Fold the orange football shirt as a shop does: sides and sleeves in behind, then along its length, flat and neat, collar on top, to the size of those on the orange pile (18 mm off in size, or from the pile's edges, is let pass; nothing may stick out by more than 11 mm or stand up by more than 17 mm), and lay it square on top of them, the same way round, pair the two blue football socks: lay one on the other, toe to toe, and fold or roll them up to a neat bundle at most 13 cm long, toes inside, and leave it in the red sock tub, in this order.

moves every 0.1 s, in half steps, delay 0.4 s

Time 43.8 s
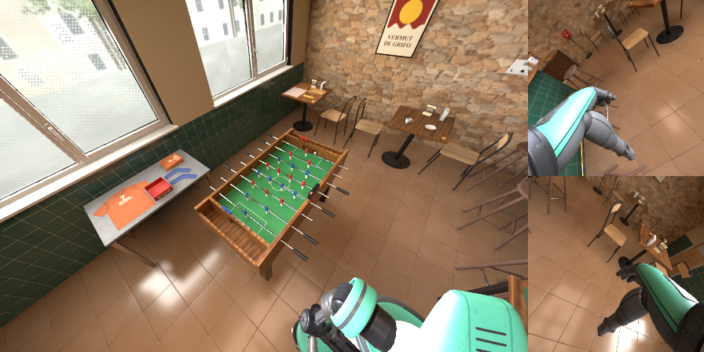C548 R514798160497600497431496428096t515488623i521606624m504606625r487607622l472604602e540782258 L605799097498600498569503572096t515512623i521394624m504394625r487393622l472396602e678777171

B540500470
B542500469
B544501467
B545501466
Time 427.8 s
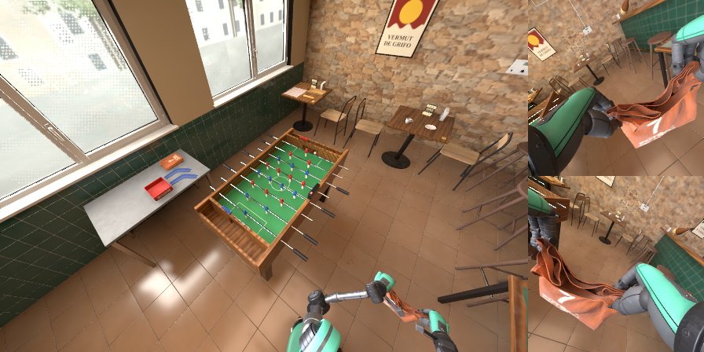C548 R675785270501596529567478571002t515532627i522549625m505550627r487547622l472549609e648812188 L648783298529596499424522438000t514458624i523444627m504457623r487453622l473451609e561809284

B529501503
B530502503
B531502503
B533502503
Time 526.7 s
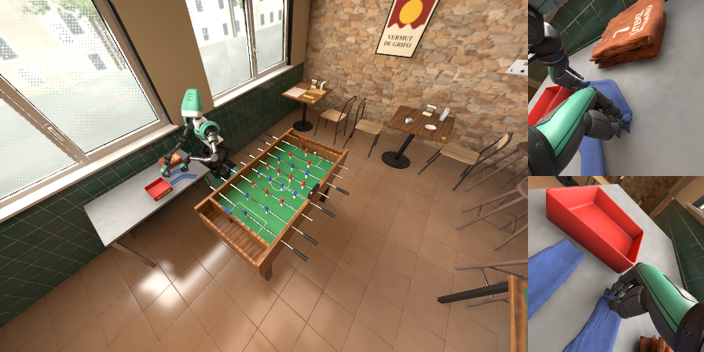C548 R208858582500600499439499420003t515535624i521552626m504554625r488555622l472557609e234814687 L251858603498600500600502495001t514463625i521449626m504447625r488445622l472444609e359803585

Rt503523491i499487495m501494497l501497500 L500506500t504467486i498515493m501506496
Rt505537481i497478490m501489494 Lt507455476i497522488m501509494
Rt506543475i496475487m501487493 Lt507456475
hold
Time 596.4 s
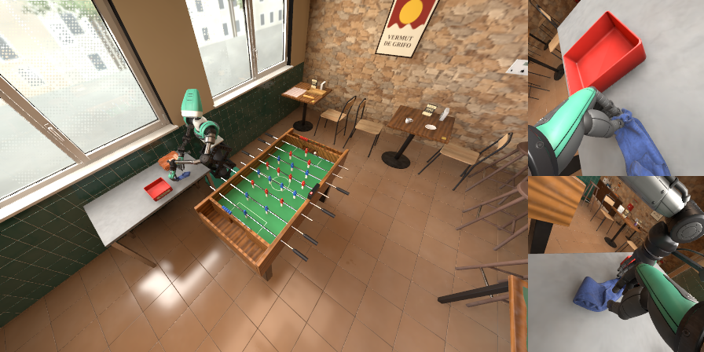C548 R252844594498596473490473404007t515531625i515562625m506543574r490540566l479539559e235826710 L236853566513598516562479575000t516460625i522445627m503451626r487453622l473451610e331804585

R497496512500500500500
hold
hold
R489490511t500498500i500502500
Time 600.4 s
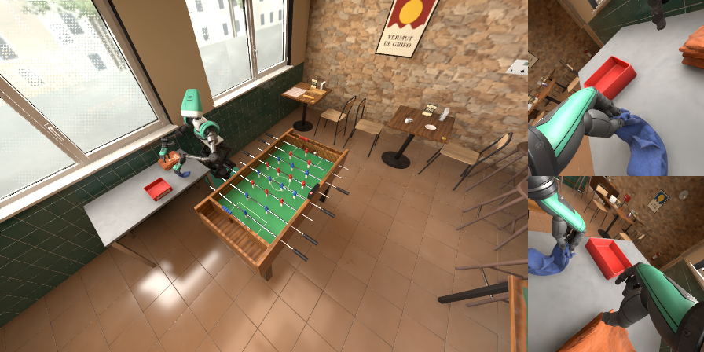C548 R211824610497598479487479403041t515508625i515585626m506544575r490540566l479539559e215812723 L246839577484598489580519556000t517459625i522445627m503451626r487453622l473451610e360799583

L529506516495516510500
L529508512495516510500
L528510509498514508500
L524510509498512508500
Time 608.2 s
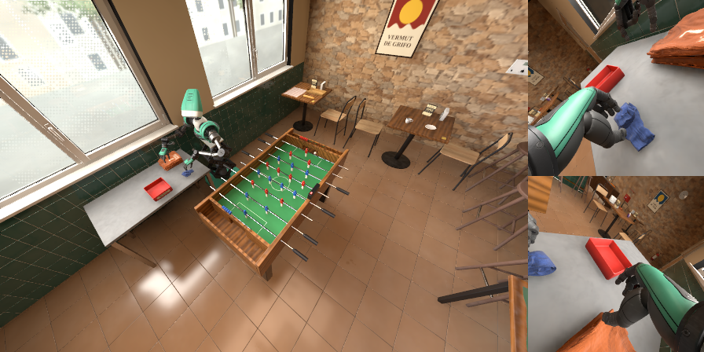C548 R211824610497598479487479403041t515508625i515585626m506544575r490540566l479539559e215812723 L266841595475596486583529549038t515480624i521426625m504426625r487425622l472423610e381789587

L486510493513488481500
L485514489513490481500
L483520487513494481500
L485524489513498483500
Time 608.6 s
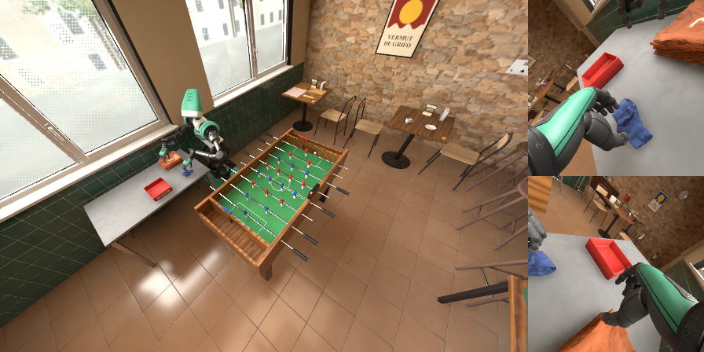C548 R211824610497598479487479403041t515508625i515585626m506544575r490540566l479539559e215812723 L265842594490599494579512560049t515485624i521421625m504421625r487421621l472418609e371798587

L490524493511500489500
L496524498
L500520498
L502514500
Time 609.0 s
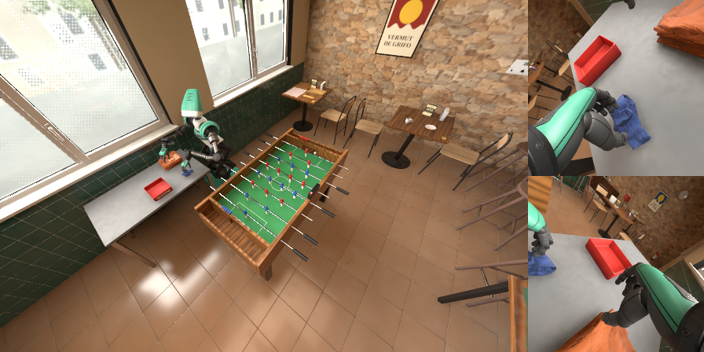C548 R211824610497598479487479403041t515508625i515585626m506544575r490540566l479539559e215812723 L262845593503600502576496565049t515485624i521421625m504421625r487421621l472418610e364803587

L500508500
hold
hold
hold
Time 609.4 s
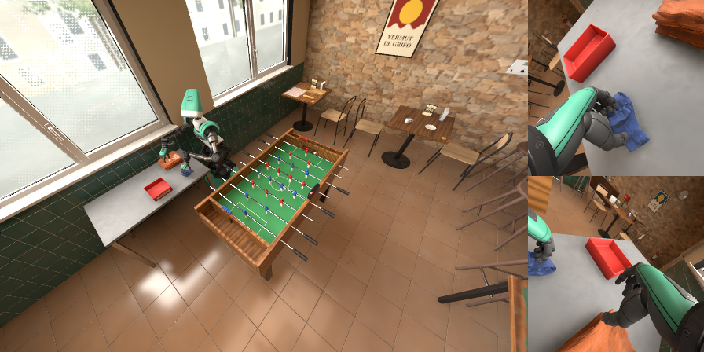C548 R211824610497598479487479403041t515508625i515585626m506544575r490540566l479539559e215812723 L261851592508599507576489564049t515485624i521421625m504421625r487421621l472418609e361805587

L504500504
L508500506
L511500511
L511498513
L513498515
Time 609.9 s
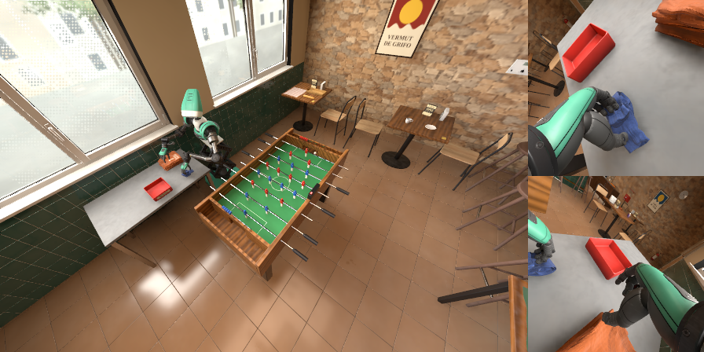C548 R211824610497598479487479403041t515508625i515585626m506544575r490540566l479539559e215812723 L261851592508599507576489564049t515485624i521421625m504421625r487421621l472418609e361805587

L515498515
L517498517e512490497
L517498517
L517496515
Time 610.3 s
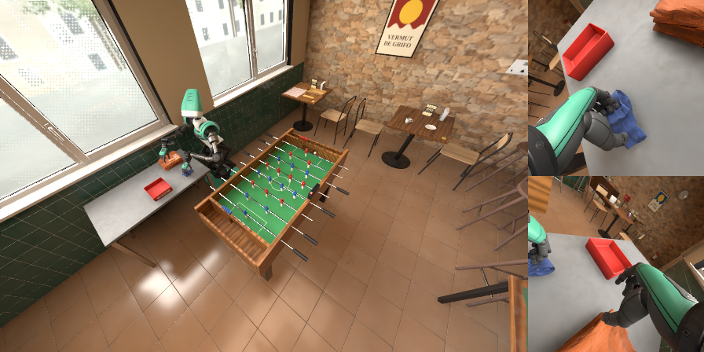C548 R211824610497598479487479403041t515508625i515585626m506544575r490540566l479539559e215812723 L263851594508599507576490564049t515485624i521421625m504421625r487421621l472418609e363805588

L517496517
L515496517498500502500
L515500515
L515502515498500504500
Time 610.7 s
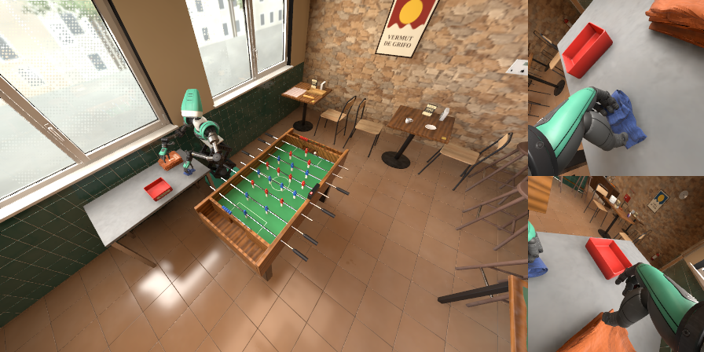C548 R211824610497598479487479403041t515508625i515585626m506544575r490540566l479539559e215812723 L267851598508599507576490564049t515485624i521421625m504421625r487421621l472418609e366803587

L513502515498500504500
L511502511496500504500
L510500508
hold
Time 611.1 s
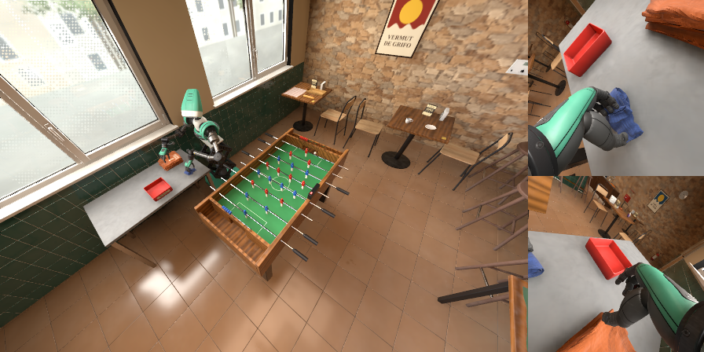C548 R211824610497598479487479403041t515508625i515585626m506544575r490540566l479539559e215812723 L270851601507600506576491564049t515485624i521420625m504421625r487421621l472418609e369802588

hold
L500500500
hold
L500500500
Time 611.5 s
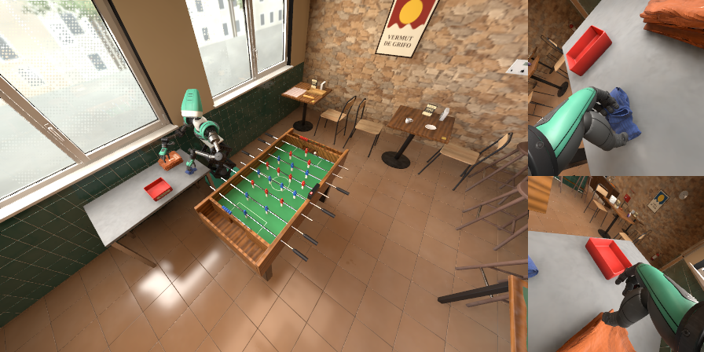C548 R211824610497598479487479403041t515508625i515585626m506544575r490540566l479539559e215812723 L272851603504600503576495565049t515485624i521420625m504421625r487421621l472418609e371801589

L500498500t500494500i500505500m500505500r500506500l500504500
L500494500t500489500i500511500m500511500r500511500l500510500
L502492502t500489500i500512500m500511500l500511500
L502492502t501490499i500504500m500502500r500504500l500505500
L504494504t500501500i500501500m500501500r500501500
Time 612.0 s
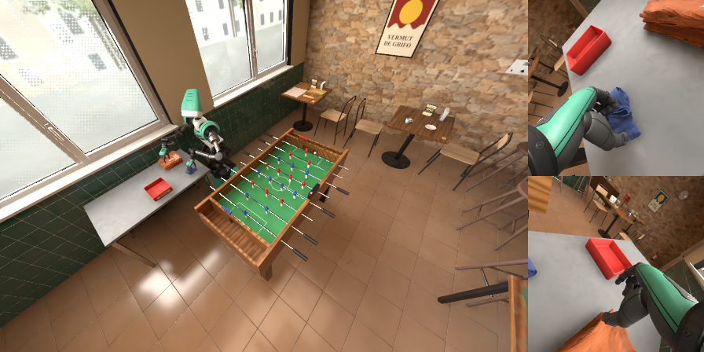C548 R211824610497598479487479403041t515508625i515585626m506544575r490540566l479539559e215812723 L272851603504600504576495565048t515485624i521421625m504422625r487422621l472419610e371801589

L506496504500502502500t501500500i500501500m500501500r500502500l500503500
L508498506t501491498i500507499m500505499r500506500l500506500
L508498508498502502500t502479494i500511497m500507498
L508500508t502478493i500512497m500507498r500505500l500505500
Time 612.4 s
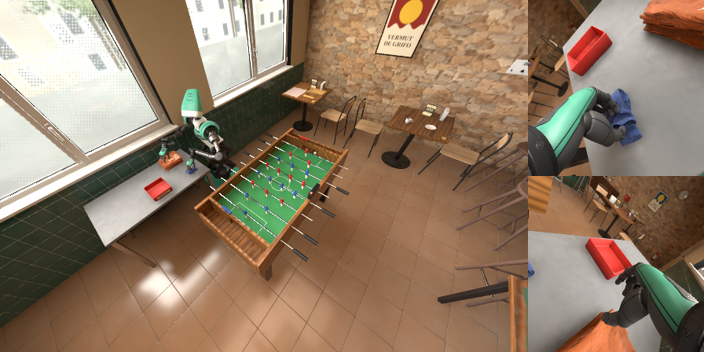C548 R211824610497598479487479403041t515508625i515585626m506544575r490540566l479539559e215812723 L273850603504600503576495565028t515473624i521430625m504429625r487431621l472428610e371801588

L508500506t499508502i500496501m500498501r500497500l500497500
L506500504500502500500m500496502
hold
hold
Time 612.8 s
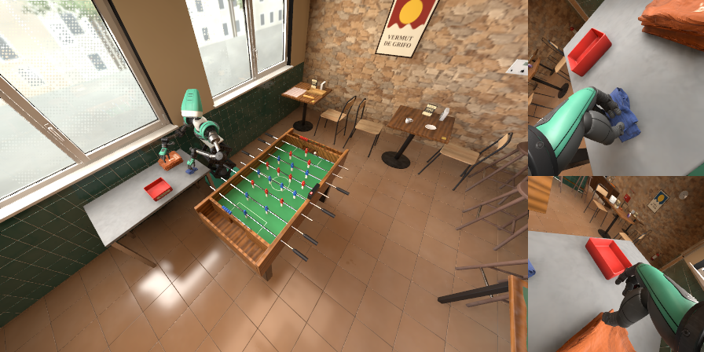C548 R211824610497598479487479403041t515508625i515585626m506544575r490540566l479539559e215812723 L274849605503600502577496564004t517458620i521441623m504437624r487436621l472434610e373800588

hold
L496490498498498502500t500504500i500496500m500496500r500496500l500496500
L492482494t500504500
L489480487498496504500
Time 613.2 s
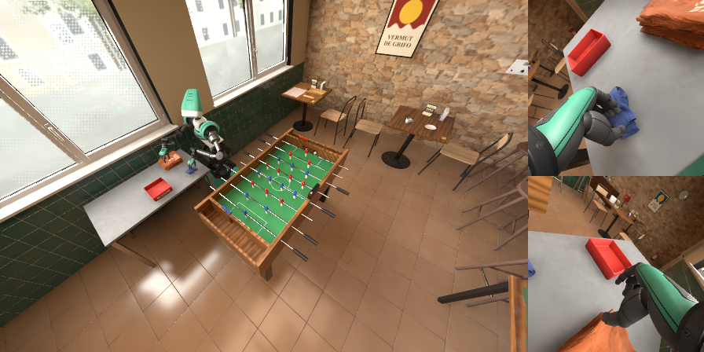C548 R211824610497598479487479403041t515508625i515585626m506544575r490540566l479539559e215812723 L275850605503600502578496563025t515473624i521433625m504433626r487432622l472430610e374799588

L485484483498496504500
L477492477496496504500
L473498471498496502500
L473504473498494502500
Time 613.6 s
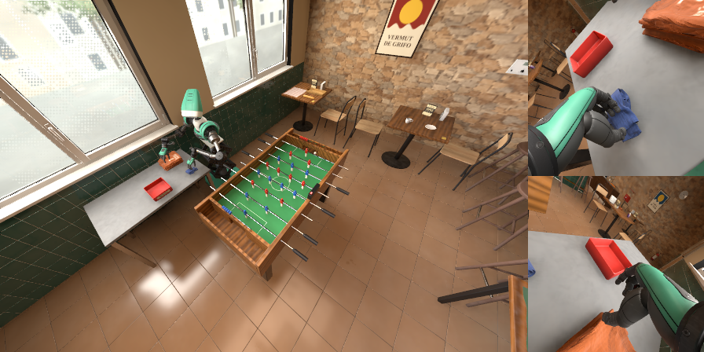C548 R211824610497598479487479403041t515508625i515585626m506544575r490540566l479539559e215812723 L273847604501600501577498564033t515477624i521429625m504429626r487429622l472426610e373799588

L477506477
L485516485500496502500
L491526490
L496530496500498500500
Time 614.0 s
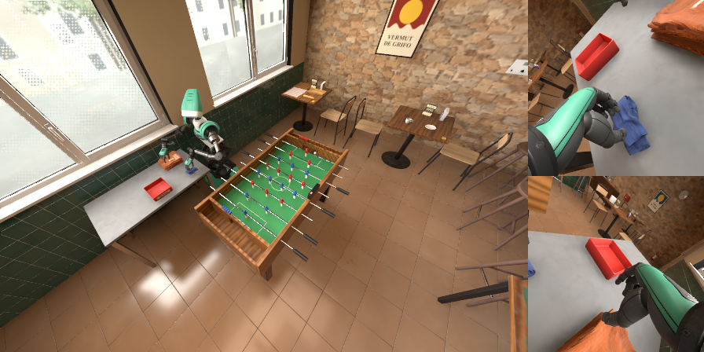C548 R211824610497598479487479403041t515508625i515585626m506544575r490540566l479539559e215812723 L268846598499600499574501567033t515477624i521429625m504429626r487429622l472426610e369801588

L498526498498498500500
L500516500
hold
hold
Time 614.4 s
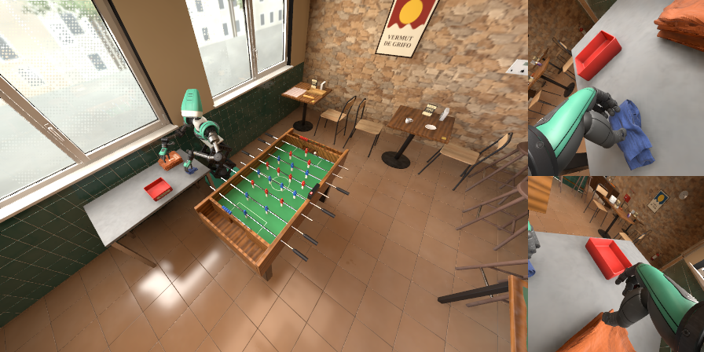C548 R211824610497598479487479403041t515508625i515585626m506544575r490540566l479539559e215812723 L266851596499600499573501568033t515477624i521429625m504429626r487429622l472426610e368804589

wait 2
L500502500
L500504500
L500506500
L500506500m499499499
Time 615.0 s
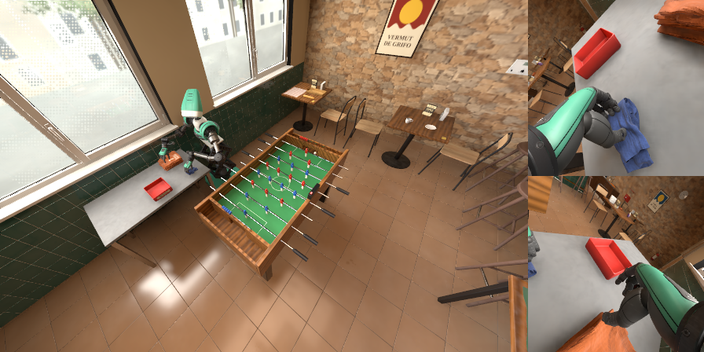C548 R211824610497598479487479403041t515508625i515585626m506544575r490540566l479539559e215812723 L266853596499600499573502569033t515477624i521429625m504429626r487429622l472426610e368805590

L500506500
L500506500
hold
Li500499501m500500501
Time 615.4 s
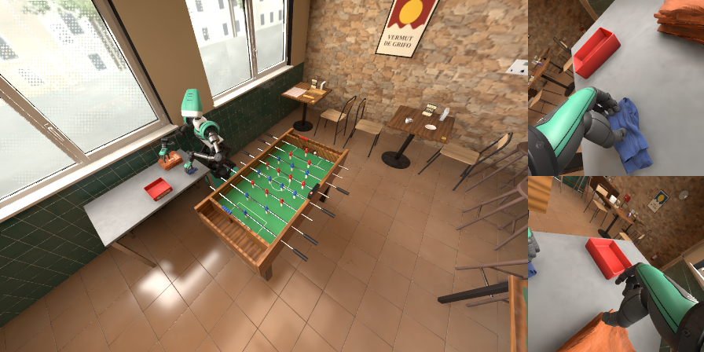C548 R211824610497598479487479403041t515508625i515585626m506544575r490540566l479539559e215812723 L266854596499600499573502569033t515477624i521429625m504429625r487429622l472426610e368805590

L500502500
L500504500
hold
Li501499500
Lt500501501m501499501
hold
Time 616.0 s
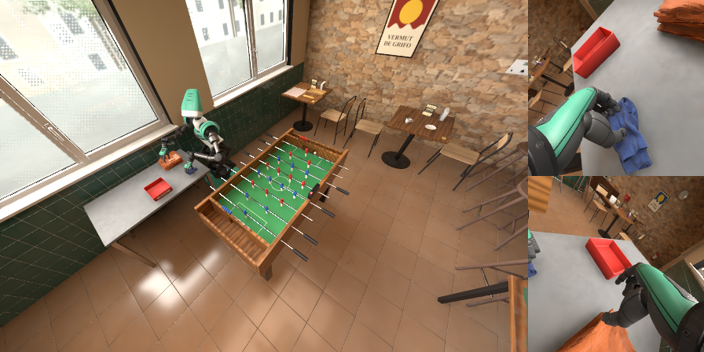C548 R211824610497598479487479403041t515508625i515585626m506544575r490540566l479539559e215812723 L266854596499600499573502569033t515477624i521429626m504429625r487429622l472426610e368805590

hold
hold
L500504500
Lt500501500i500499500
L500506502
Lt500501499m499499500
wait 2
L500506500i500499500
hold
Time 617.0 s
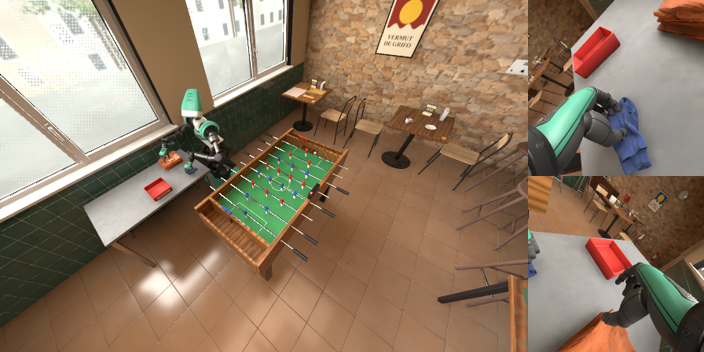C548 R211824610497598479487479403041t515508625i515585626m506544575r490540566l479539559e215812723 L265855596498600498572502569033t515478625i521429625m504429626r487429622l472426610e368805590

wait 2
Lt500499500i500501500m500502500r501503500l501502500
Lt500496500i500504500m500504500r501505500l501505500
Lm500504500
L502506500i500504500m500504500r500505500l500505500
Lt500497500i500504500m500504500r500505500l500505500
Lt500496500i500504500m500504500r500505500l500505500
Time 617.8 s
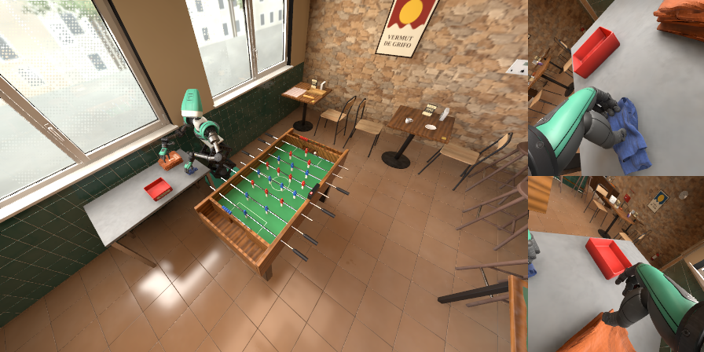C548 R211824610497598479487479403041t515508625i515585626m506544575r490540566l479539559e215812723 L265855596498600498573502569032t515477624i521430625m504430625r488431622l473428610e368805590

Li500504500m500504500r500505500l500506500
Lt500496500i500505500m500504500r500505500l500506500
L500508500t500495500i500505500m500504500r500505500l500506500
Lt500495500i500505500m500505500r500505500l500506500
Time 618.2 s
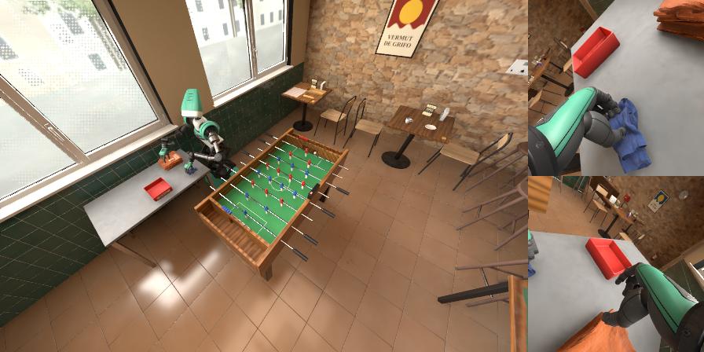C548 R211824610497598479487479403041t515508625i515585626m506544575r490540566l479539559e215812723 L265855596498600498573502569025t515475624i521435625m504435625r488437622l473435610e368805590

L502506502t500494500i500506500r500505500l500506500
Lt501493500i500506500m500505500r500505500l500506499
Lt501492500i500507500m500505500r500505500l500506499
Lt501496499i500508499m500506500r500506500l500506500
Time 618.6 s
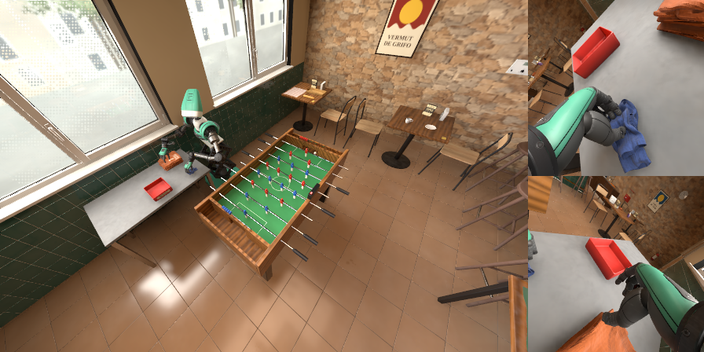C548 R211824610497598479487479403041t515508625i515585626m506544575r490540566l479539559e215812723 L265855596498600498573502569020t514474625i521438626m504438625r488443622l472442610e368805590

Li500509499m500506500r500506500
L502506500i500509498m500502499
Lt500497499i500508498
Lt501480495i499510496m501506498l500499500
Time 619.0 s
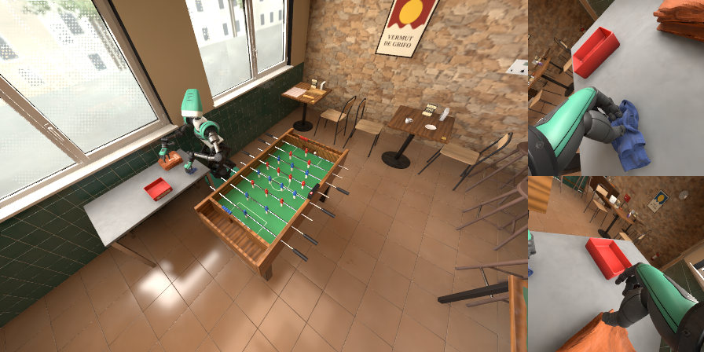C548 R211824610497598479487479403041t515508625i515585626m506544575r490540566l479539559e215812723 L265855596498600498573502569013t515471626i521443627m504441626r488449622l472449609e368805590

Lt503465487i498516492m501510496
Lt506456478i498522488m501513494
Li497523488
Lt505462479l501501500
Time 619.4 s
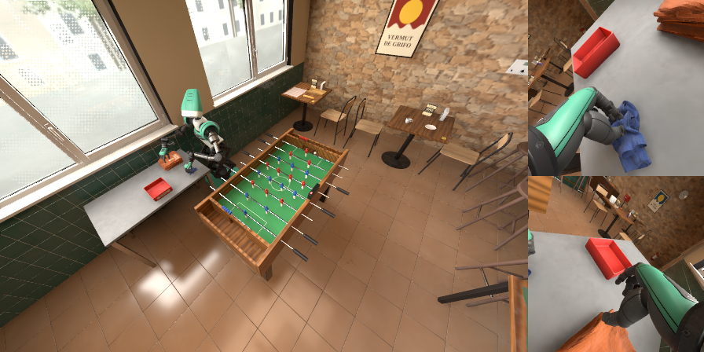C548 R211824610497598479487479403041t515508625i515585626m506544575r490540566l479539559e215812723 L265855596498600498573502569011t515472625i521449626m504443625r488453622l472452610e368805590

L502508500i497525487m501511495
Lt506462479i497526487
L502506500
hold
Lm499511495
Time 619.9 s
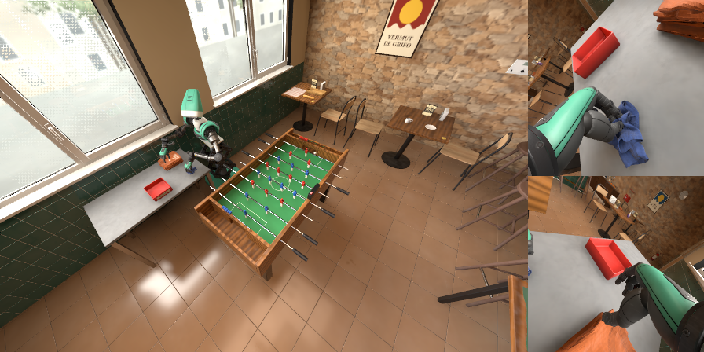C548 R211824610497598479487479403041t515508625i515585626m506544575r490540566l479539559e215812723 L265855596498600498573502569001t515463623i521447626m504447624r488453622l472451610e368805590

Li496526487
hold
Lt505461479i496527487m501511495
hold
Lm502512495
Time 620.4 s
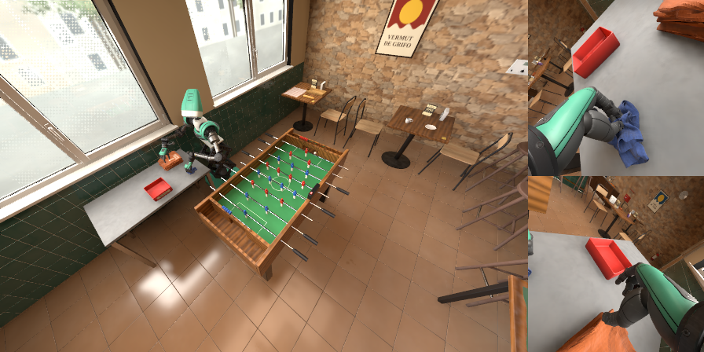C548 R211824610497598479487479403041t515508625i515585626m506544575r490540566l479539559e215812723 L265855596498600498573502569001t515463623i522447626m504447625r488453622l473451610e368805590

Lt506460478i496526486m501512494
hold
hold
Li496527486
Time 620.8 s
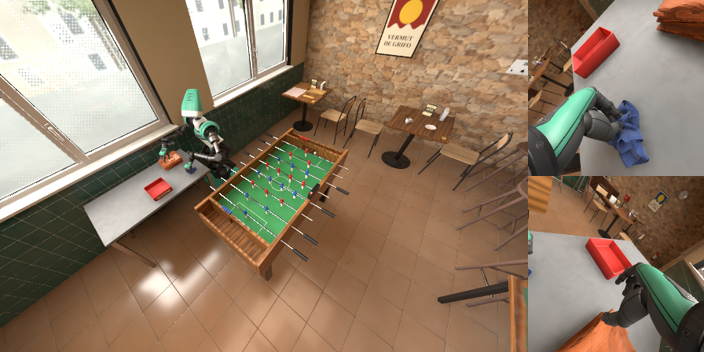C548 R211824610497598479487479403041t515508625i515585626m506544575r490540566l479539559e215812723 L265855596498600498573502569000t515463624i522448626m504448625r488453622l473451610e368805590

Lt505460478
hold
Li496528486
hold
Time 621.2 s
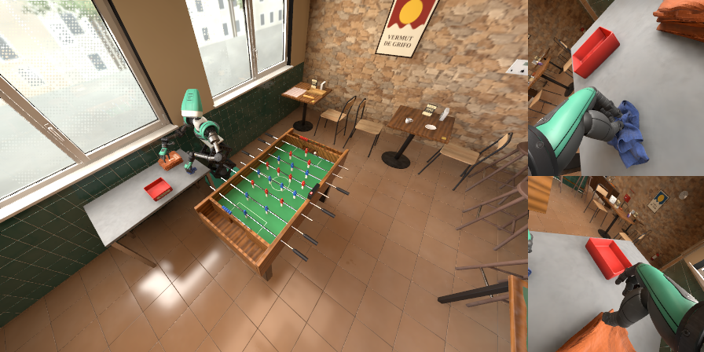C548 R211824610497598479487479403041t515508625i515585626m506544575r490540566l479539559e215812723 L265855596498600498573502569000t515463624i522447626m502450624r488453622l473451610e368805590

L502506498
L500500500500500500500t506459478
L500498500
L500498498
L500492498
L500484498
L498480498
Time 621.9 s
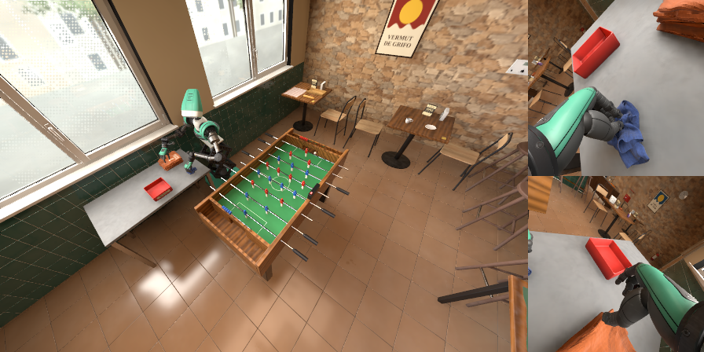C548 R211824610497598479487479403041t515508625i515585626m506544575r490540566l479539559e215812723 L265855596498600498573502569000t515463624i522448626m502450624r488453622l473451610e368805590

L498480498m503511495
L498482498
L498484498
L498490500t506460477
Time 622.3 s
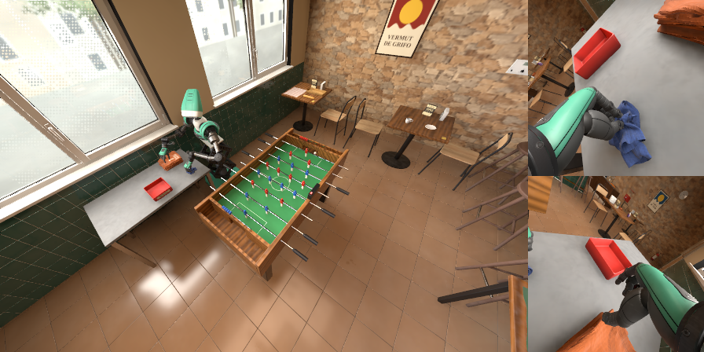C548 R211824610497598479487479403041t515508625i515585626m506544575r490540566l479539559e214812723 L265852596498600498573502569000t515462624i522447626m502450624r488453622l473451610e368805590

hold
hold
hold
hold
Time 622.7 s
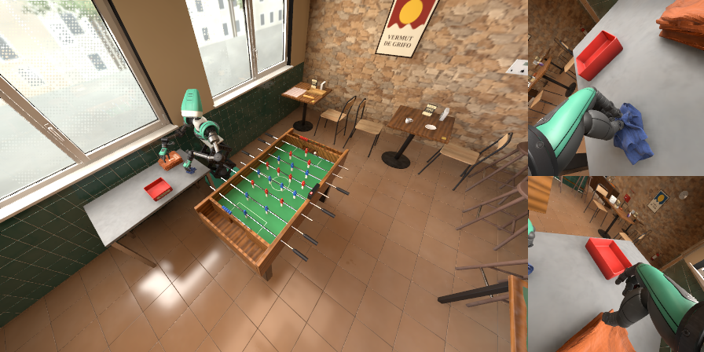C548 R211824610497598479487479403041t515508625i515585626m506544575r490540566l479539559e214812723 L265849595498600498572502569000t515462624i522447626m502451625r488453622l473451610e367804589

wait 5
L500494498
L498486496
L494480496
L492478494498500502500
L490478492
L489476487498502502500
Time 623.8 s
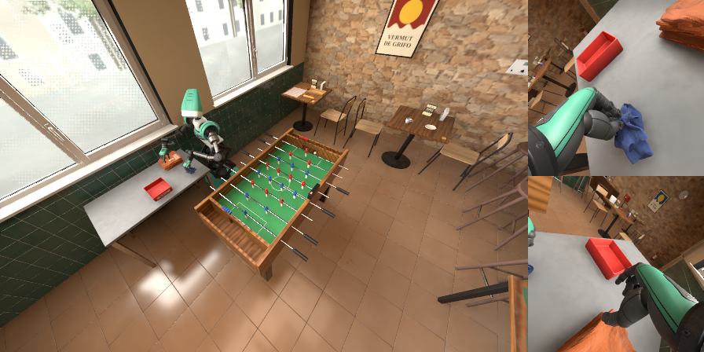C548 R211824610497598479487479403041t515508625i515585626m506544575r490540566l479539559e215812723 L265848595498600499573502569000t515462624i522447626m502451625r488453622l473451610e367804589

L487476487498502502500
L487478485498500502500
L485478485498500502500
L485480483498500502500
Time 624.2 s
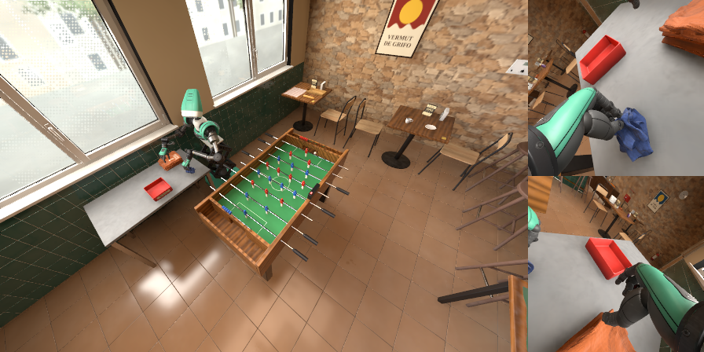C548 R211824610497598479487479403041t515508625i515585626m506544575r490540566l479539559e215812723 L263843593497600498573504569000t515462624i522447626m502451625r488453622l473451610e365803588

L485482483498500504500
L485486485
L487490487498500502500
L489492489
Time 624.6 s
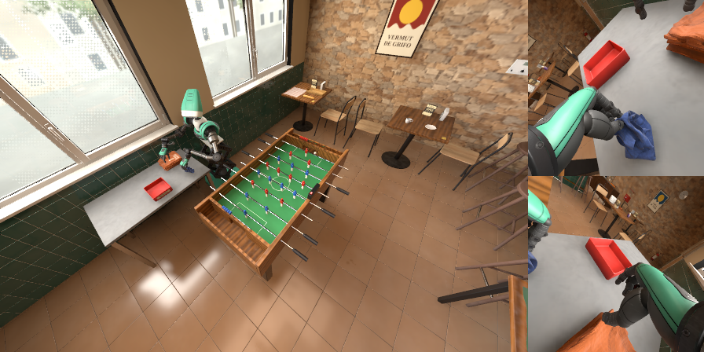C548 R211824610497598479487479403041t515508625i515585626m506544575r490540566l479539559e215812723 L260839590496600496573506568000t515462624i522447626m502451625r488453622l473451610e363803587

hold
hold
hold
hold
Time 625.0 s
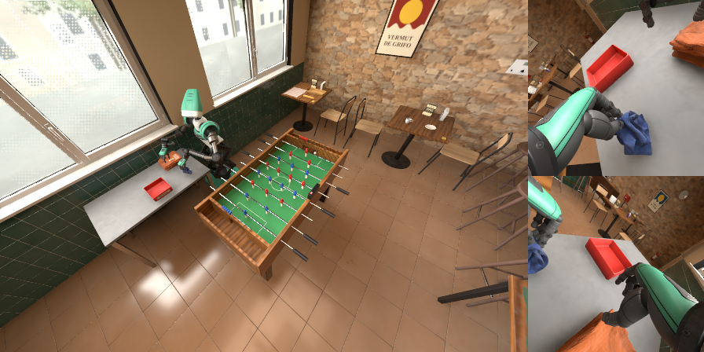C548 R211824610497598479487479403041t515508625i515585626m506544575r490540566l479539559e215812723 L257836587494600495573508568000t515462624i522447626m502451625r488453622l473451610e361803586

L500498500
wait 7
L500504500
L502510502
L502514502
L502516502
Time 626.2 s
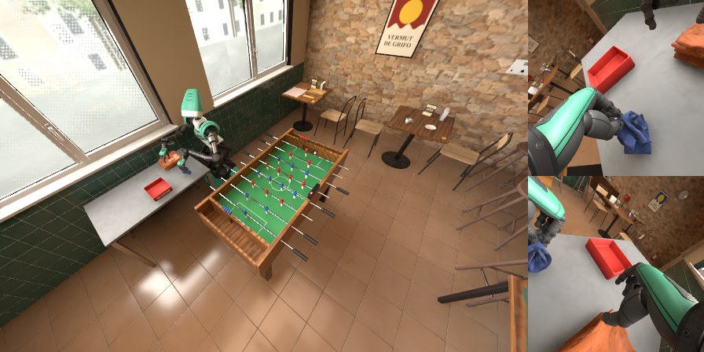C548 R211824610497598479487479403041t515508625i515585626m506544575r490540566l479539559e215812723 L256835587494600495573508568000t515462624i522447626m502451625r488453622l473451610e361803586

L504520500500502500500
L504522502
L504522502502502498500
L504522502
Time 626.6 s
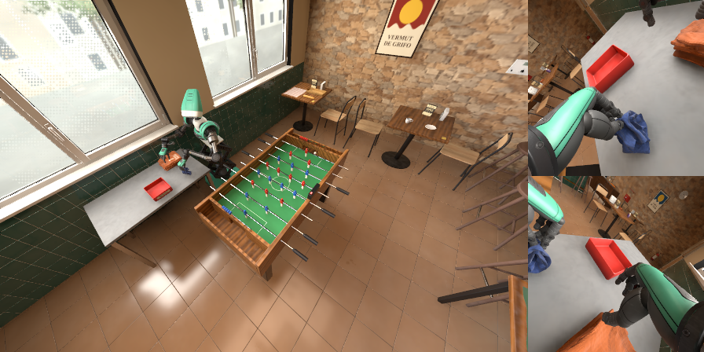C548 R211824610497598479487479403041t515508625i515585626m506544575r490540566l479539559e215812723 L257838587494600495573508568000t515462624i522447626m502451625r488453622l473451610e361804587

L504522500
L506522500500502500500
L506520502
L506516502502502498500e504494498
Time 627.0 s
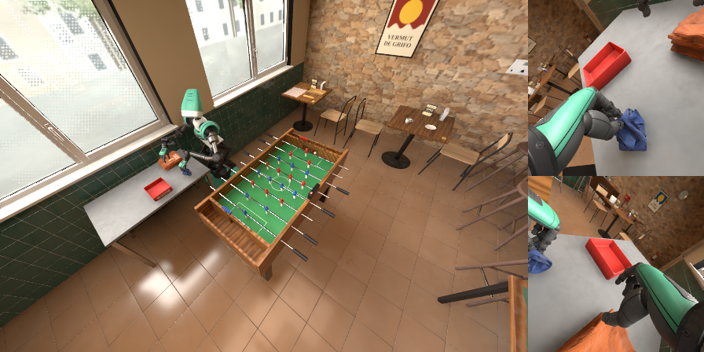C548 R211824610497598479487479403041t515508625i515585626m506544575r490540566l479539559e215812723 L257843587495600496574507567000t515462624i522447626m502451625r488453622l473451610e363805587

L504514502
L502510500
L502506500
hold
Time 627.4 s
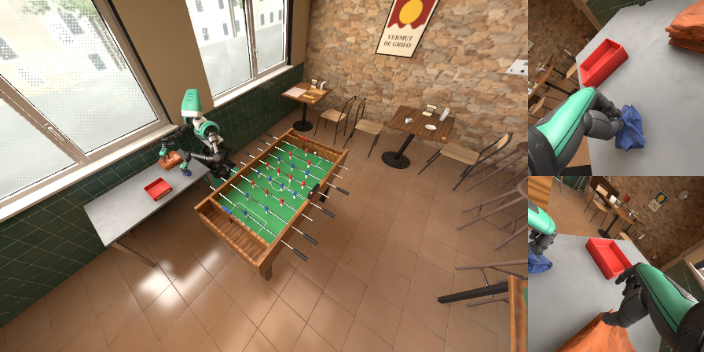C548 R211824610497598479487479403041t515508625i515585626m506544575r490540566l479539559e215812723 L259848587496600496575506566000t515462624i522447626m502451625r488453622l473451610e364804588

hold
hold
hold
hold
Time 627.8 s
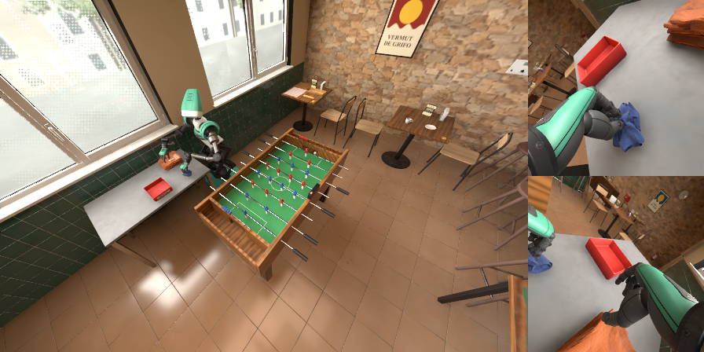C548 R211824610497598479487479403041t515508625i515585626m506544575r490540566l479539559e215812723 L259849587496600496575505566000t515462624i522447626m502451625r488453622l473451610e365804588

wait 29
L500504502
L500510502
L498514504502500498500
L498516504
L498514504
L500512504500502498500
hold
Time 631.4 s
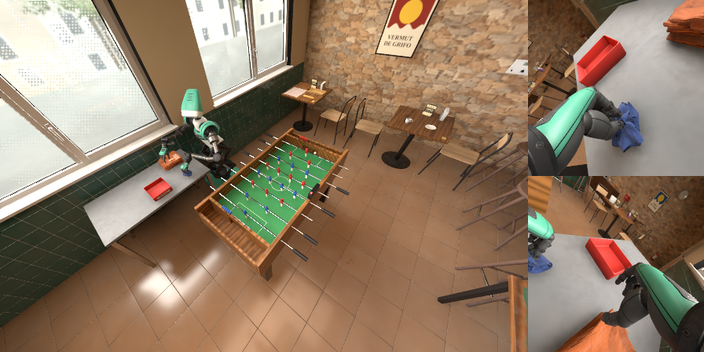C548 R211824610497598479487479403041t515508625i515585626m506544575r490540566l479539559e215812723 L259851588497600497575505566000t515462624i522447626m502451625r488453622l473451610e364805588

hold
hold
Lt505461478
L500498500t504471486i497518492m503505496r499495500l499495500
